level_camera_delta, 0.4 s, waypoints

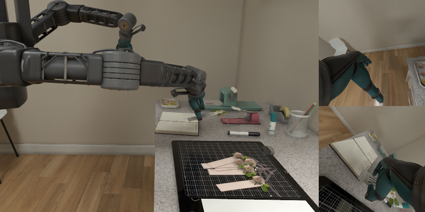R 167 369 1084, 31 95 1, -1 -1 100, 18, tips 17 23 107, 17 69 108, 6 44 69, -10 41 61. L -162 199 1479, 16 99 -4, 52 -12 -85, 96, tips 15 12 123, 21 -106 124, 4 -106 125, -13 -107 122. Camera 458, 0 28 96, 100 -2 0

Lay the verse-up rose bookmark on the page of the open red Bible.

R421507576499515502497t500502499i500497499m500500500r500500501 L500500500
